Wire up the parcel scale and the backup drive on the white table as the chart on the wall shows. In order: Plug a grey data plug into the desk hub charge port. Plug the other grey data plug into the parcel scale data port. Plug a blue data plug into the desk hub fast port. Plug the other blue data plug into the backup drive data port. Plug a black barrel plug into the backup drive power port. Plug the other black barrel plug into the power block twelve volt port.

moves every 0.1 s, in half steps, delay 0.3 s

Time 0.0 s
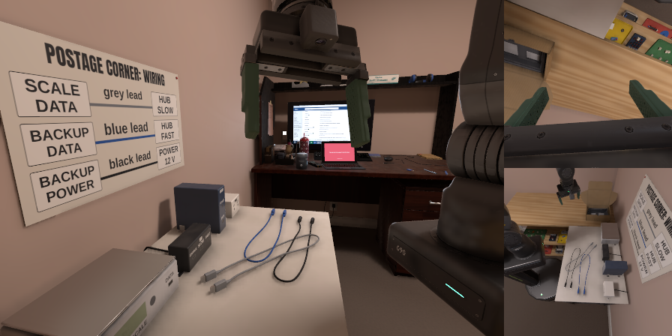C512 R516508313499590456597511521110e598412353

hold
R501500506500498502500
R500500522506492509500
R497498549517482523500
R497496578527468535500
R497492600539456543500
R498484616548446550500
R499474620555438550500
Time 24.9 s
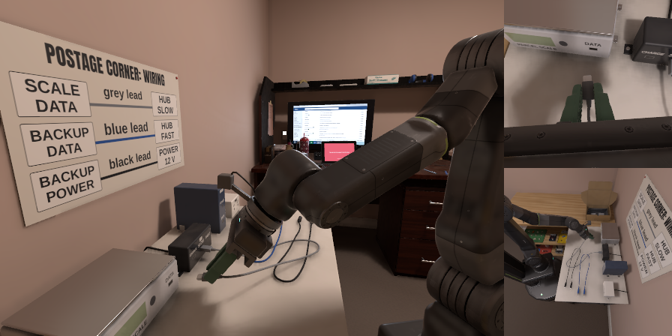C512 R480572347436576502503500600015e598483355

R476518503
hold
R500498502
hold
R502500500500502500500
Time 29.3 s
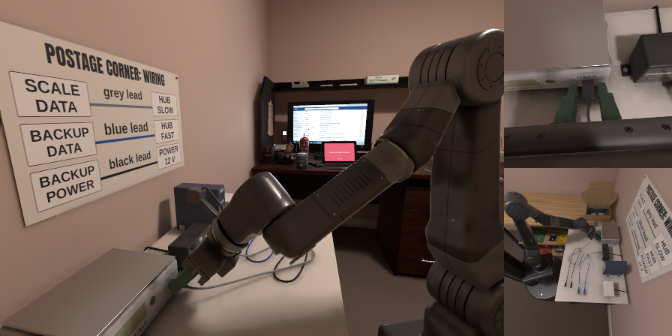C512 R465577350432572515521500598026e581487350

R524482499500502500500
R551464498500506500500
R575450508500514500500
R585450520500524498500
R583456537498532498500
R573466551498536498492
R561476561500538498500
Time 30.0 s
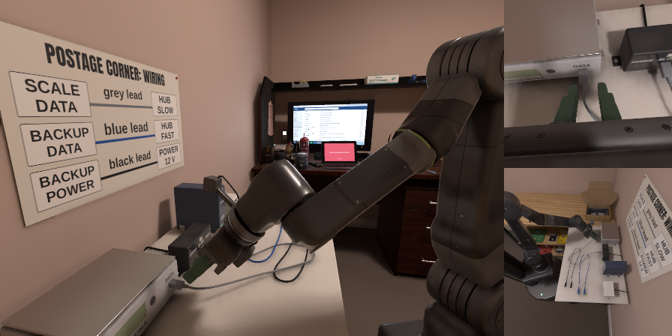C512 R474570350433572518526500596026e592484352

R550484568500538498500
R541490572500540498500
R535492575500540498500
R529494574500538498500
R527498576500538498500
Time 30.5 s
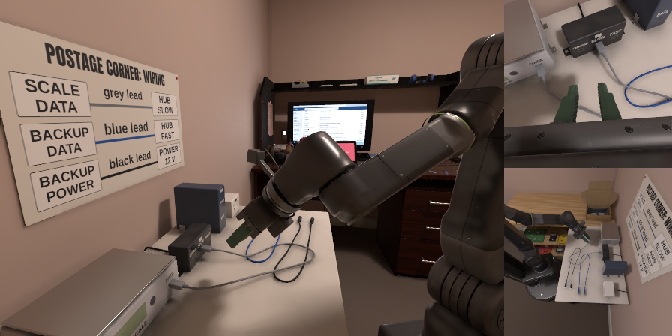C512 R493562364443573537555501583024e608482357

R525500577500540498500
R521500577500540498500
R519500578500538500500
R517502578500538500500
R517502578500538500500
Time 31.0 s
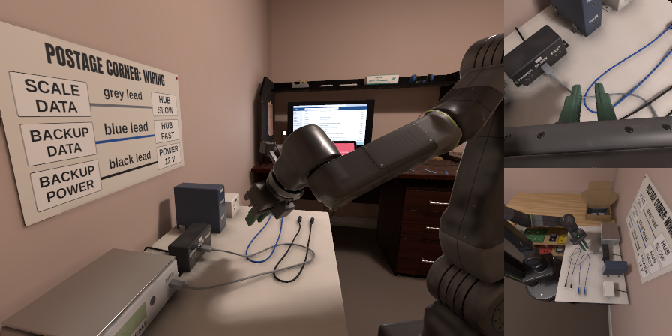C512 R501561384461574554581501558018e608482358

R515504579500538498500
R515504579500538498500
R515504577500540500500
R515506577500538500500
R515510579500538500500
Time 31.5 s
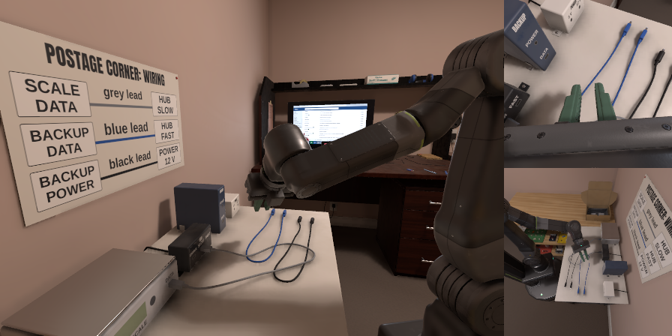C512 R506561405483575563597500526018e600482358

R518512582500538500500
R520516580500538500500
R521524573500532500500
R521528563500526500500
R513518536500514500500
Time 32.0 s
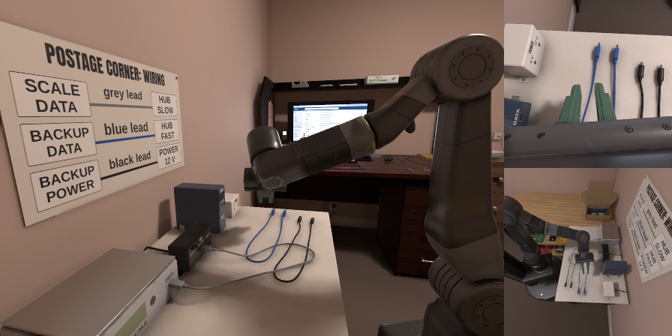C512 R510564427506576565599500490018e587485363

R506504511502504500500
hold
hold
hold
hold
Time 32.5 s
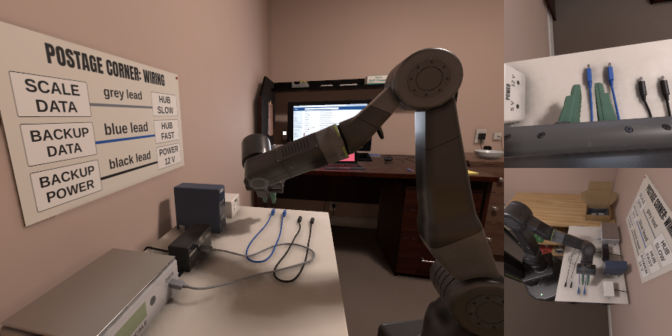C512 R514569440519576562596500471018e579487368

hold
R501500496
hold
R500498498
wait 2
R514504509495502487500
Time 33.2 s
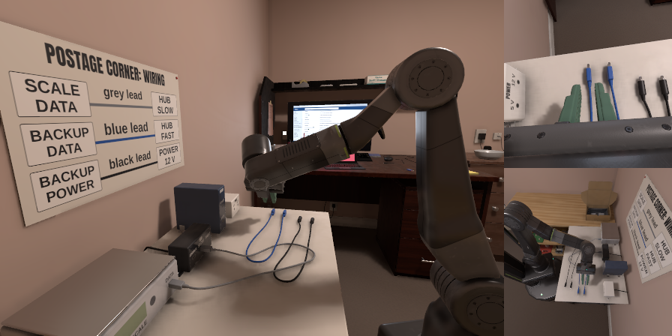C512 R514569440519576562596500471018e579487368

R524510520491502473500
R530518527489502465500
R530520529489502465500
R526528528493502475500
R519534523497502484500
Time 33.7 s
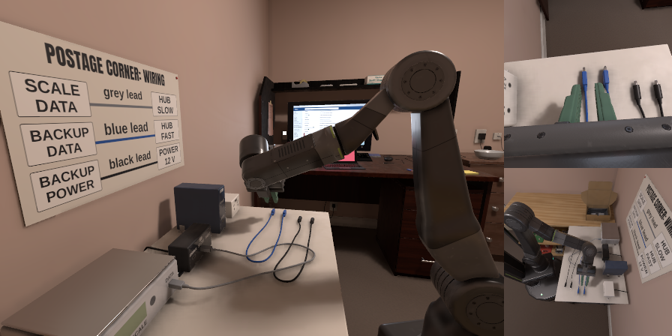C512 R516570442527576559595490471018e576489370

R510528510
R503516504500500498500
R496506501
R490502502
R488502502500500502500
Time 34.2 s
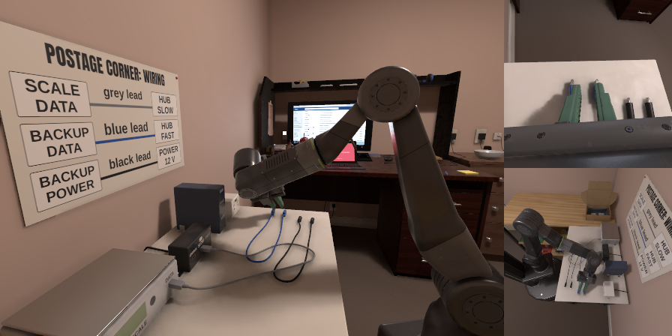C512 R522578448543572554590469470018e567493376

R488502502501500506500
R490506502505500517500
R494510501508500529500
R500512500509500535500
R504512499511500537500
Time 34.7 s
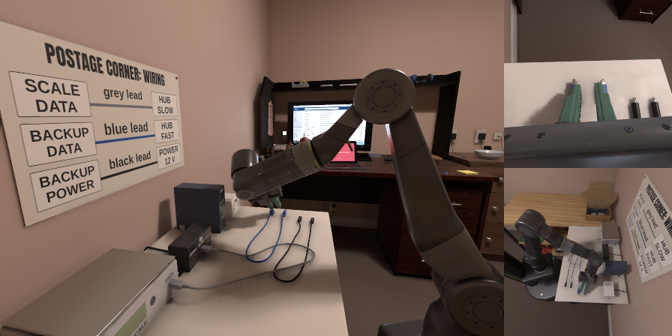C512 R519578449541573555591471470017e565494376

R504510497511500537500
R502508498511500537500
R498504500511500537500
R494498501511498535500
R490498502507498525500
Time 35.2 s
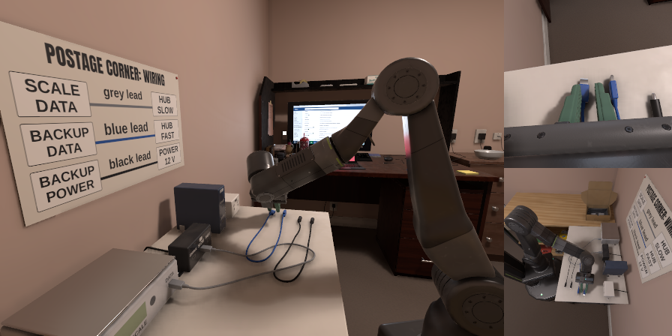C512 R518581449519576562595502469018e575489373

R490498502503500514500
R490500502501500506500
R490500502500500500500
R494502501497500486500
R496506501493500475500
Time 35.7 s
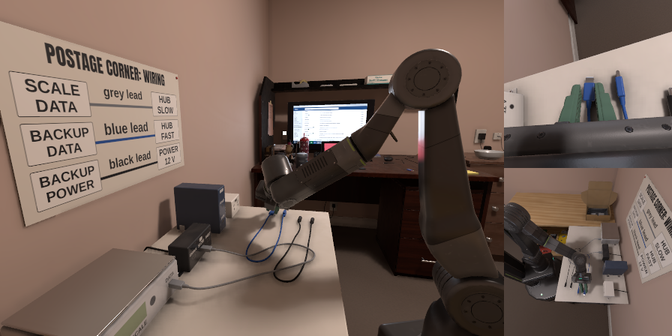C512 R517581450499573568591528470018e581487372

R498506500490500469500
R500504498490500467500
R500502498494500479500
hold
hold
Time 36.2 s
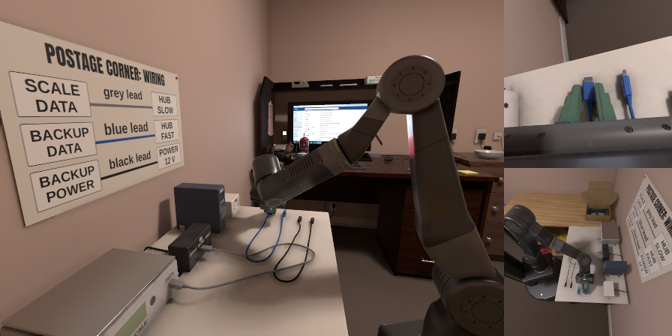C512 R515583451510575565594513469018e575489374

R502498498500500500482
hold
R502498500
hold
hold
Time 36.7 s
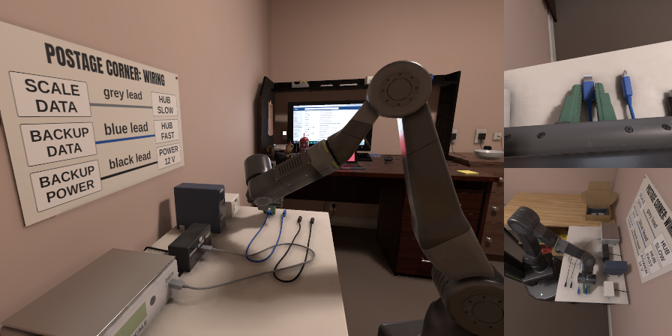C512 R515583451518576562595503469018e571491375

hold
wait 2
R499476494500494500500
R495454487500488500500
R491450477500478500500
R488460470500468500500
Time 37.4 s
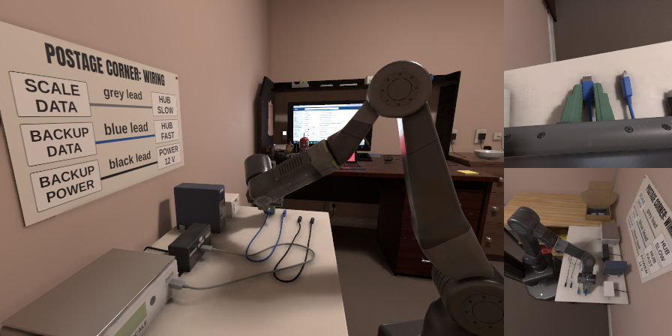C512 R515583451517576562595503470015e571491375

R484472462500464500500
R484480458500464500500
R483486456500464500500
R483488454500464500500
R483492454500464500500
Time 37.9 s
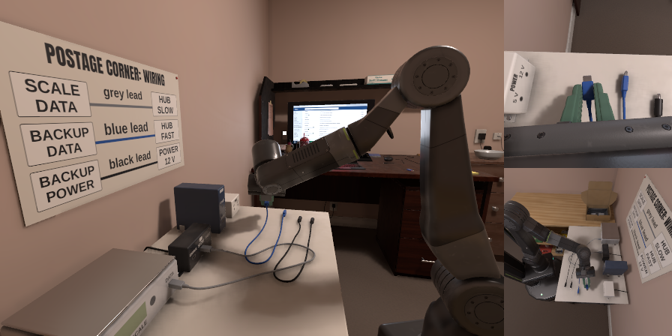C512 R511572443501576565600503495015e582487369

R483494452500464498500
R482494451500464498500
R480496451500464500500
R480498451498464500500
R482500449498464500500
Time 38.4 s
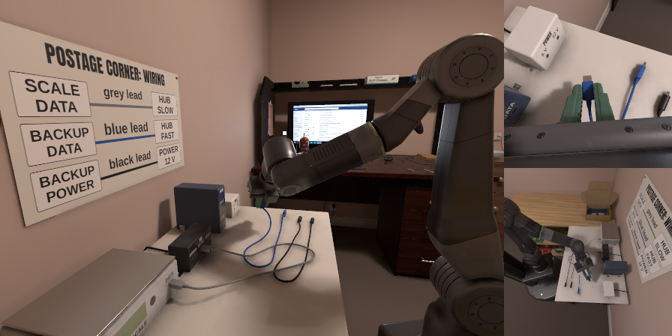C512 R506570431480576562596502529015e591484364

R481500447500464500500
R481502447500464500500
R479502447500462500500
R479504447500462500500
R479504445500464500500
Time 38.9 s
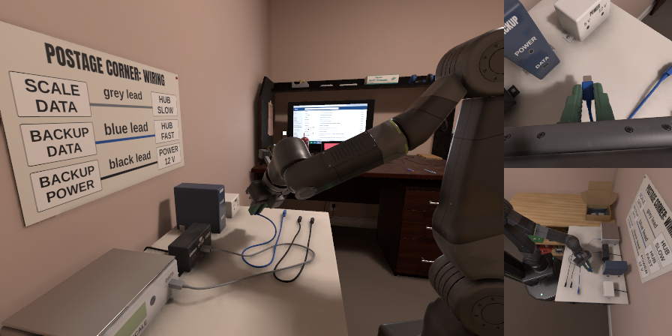C512 R500570417461576552581502559015e599483361

R479506445500464500500
R477510445500464500500
R475512446500464500500
R471514447500464498500
R466516452500464500500
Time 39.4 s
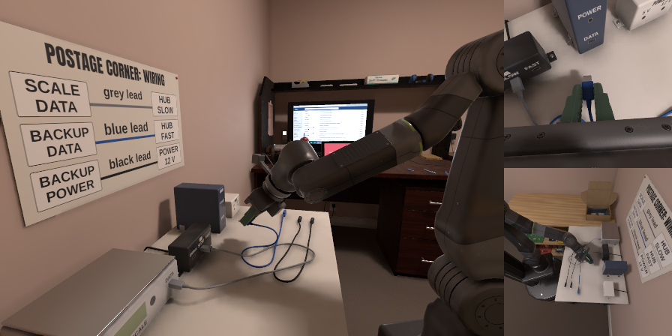C512 R495571402446576536556501583015e603482359

R462524463500468500500
R460526475500474500500
R475518487500486500500
R491504496
hold
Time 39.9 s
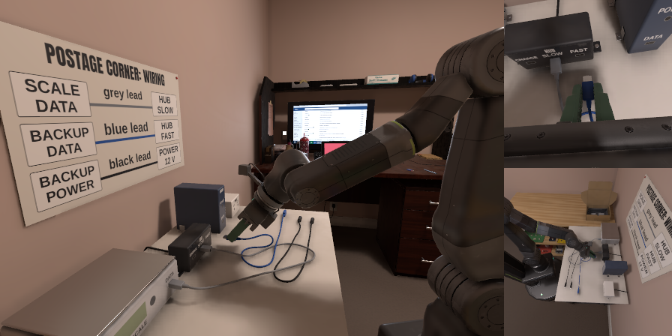C512 R485577390438576518527500596015e598483359

hold
R491500506500498502500
R482500512502496502500
R478500512
R481498508500500502500
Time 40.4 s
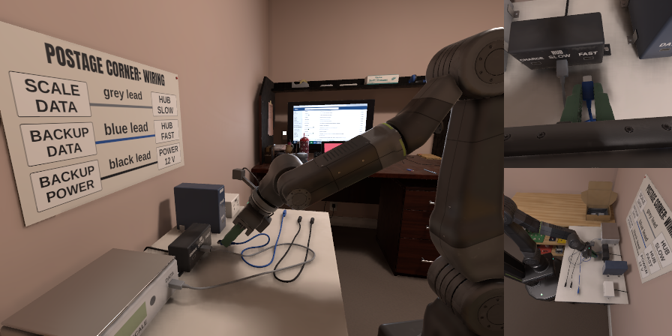C512 R483578389437576515524500597015e594483360

R483498505
R486498503
R488500502
R486500503
R484498503
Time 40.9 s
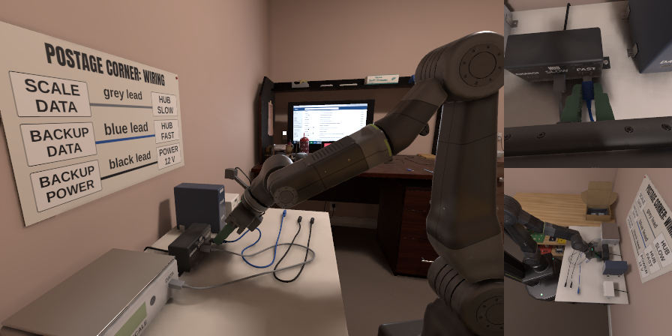C512 R477578392435575515522500598015e590484360

R482498503
R482498503
R482498503
R488498502
hold
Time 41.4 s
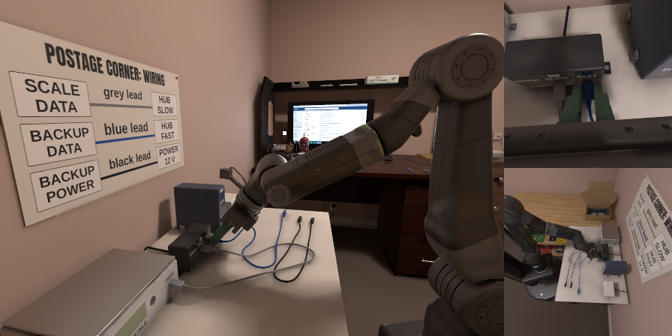C512 R475578392436576515522500598015e587485361

hold
R496498501
R502498500
R504498499
R506498499
hold
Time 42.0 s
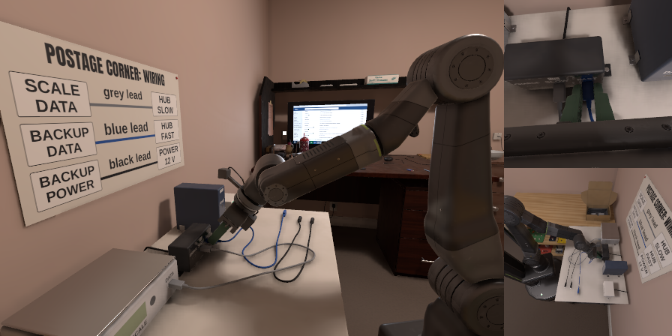C512 R474578393436576515522500597015e586485361

hold
hold
R506498499500500498511
hold
R506498499500500500500
hold
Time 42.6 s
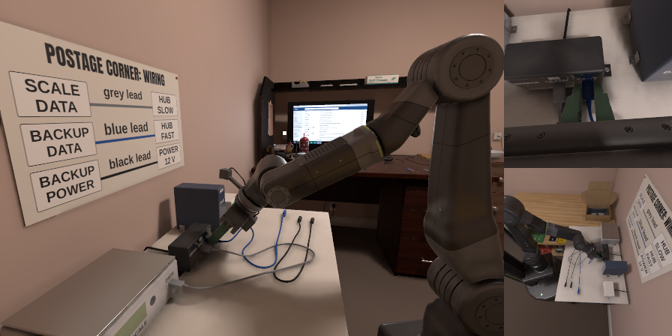C512 R474578393435575515522500598015e586485361

hold
hold
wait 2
R524482497500502500500
R546464495500506500500
R565452501500518500500
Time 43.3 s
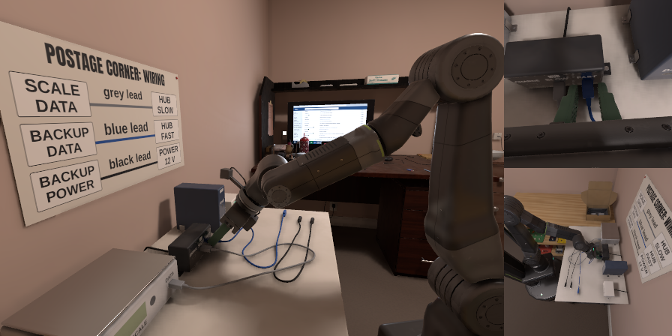C512 R475578392436575515522500598026e587485361

R571456510500528500500
R563464520500534500500
R548474527500536500492
R537482533500536500500
R532488537500538498500
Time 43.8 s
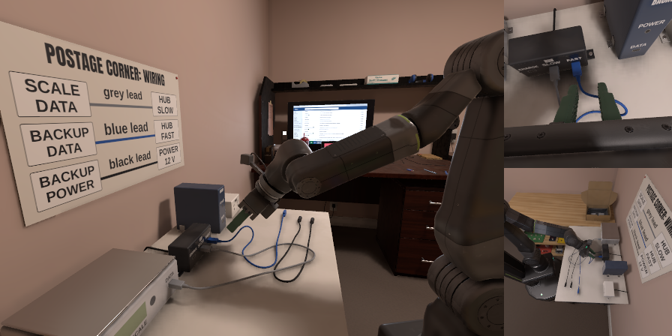C512 R489568394438575524537500593026e602482359

R526492538500538498500
R522496539500536500500
R522496539500536500500
R524496538502538500500
R524498540502538500500
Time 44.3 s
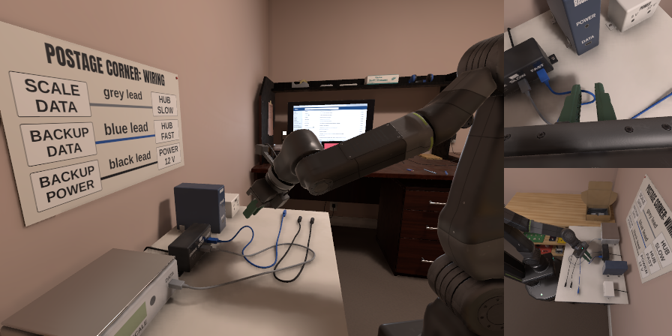C512 R498565403451576543566500575018e608482359

R522500540500536500500
R522500539500536500500
R524500538500538500500
R526502538500538498500
R526502538500536498500
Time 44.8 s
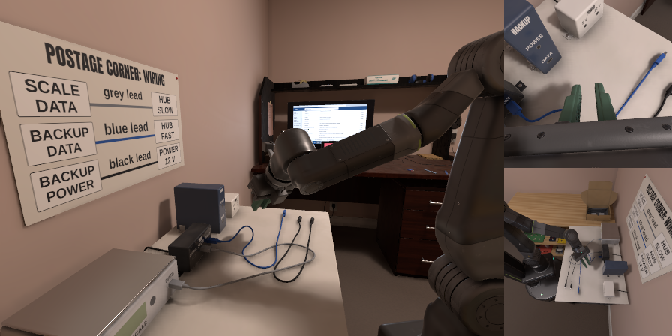C512 R504564414468576557588500548018e604482359

R528502537500536500500
R530500537500536500500
R532502537500536500500
R532504537500538500500
R534506536500538500500
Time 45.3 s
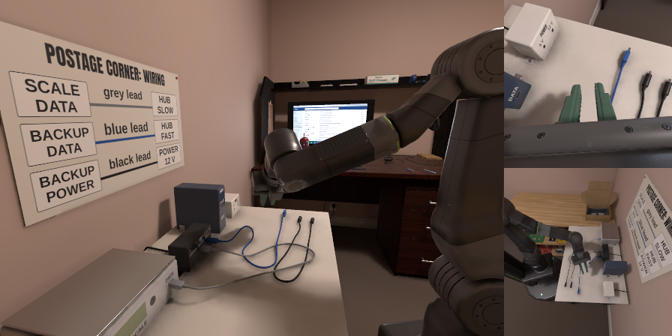C512 R511565424490576564599500515018e597483361

R534508538500536500500
R538514539500534500500
R538516535502532500500
R525510522502520500500
hold
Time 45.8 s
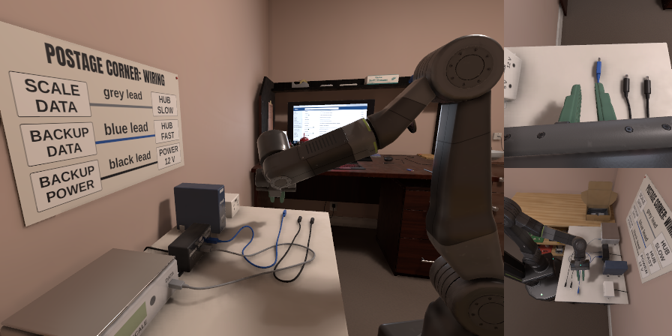C512 R520567434512577563598500481018e590484364

hold
R500500498
hold
hold
R498504511503500514500
R494510522507502527500
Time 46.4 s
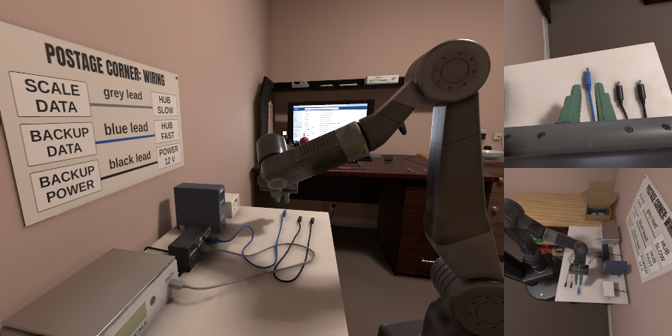C512 R524569438520576562595500469018e587485366

R494516530510502533500
R494520532510500533500
R498528529509498527500
R500534522505500517500
R500528512
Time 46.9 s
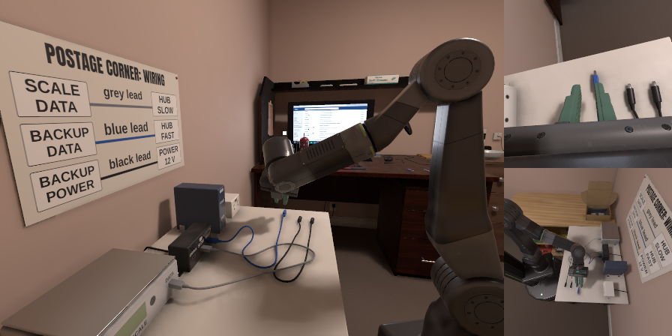C512 R523571443508575565594517469018e589485367

R503516504
R506506497
R509502496
R513502493
R515502495499500494500
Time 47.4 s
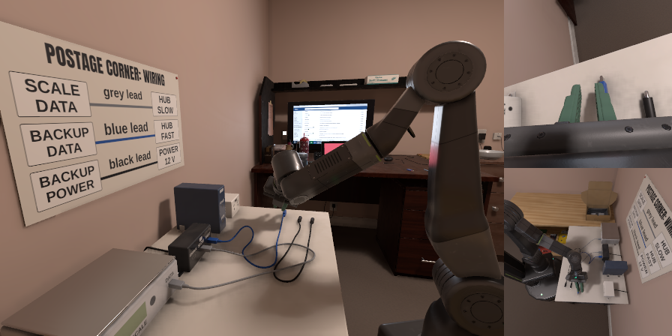C512 R523578448499573568590530470018e588485369

R511506496495500483500
R507508496490500471500
R504512497487500466500
R502514500487500464500
R498516500487500464500
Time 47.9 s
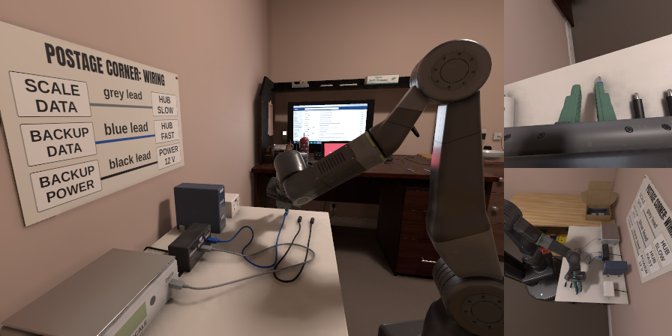C512 R526578447502573568592525470018e589485368

R498512498489500463500
R504504497489500463500
R509498496490500467500
R513498495491500477500
R513498493495500487500
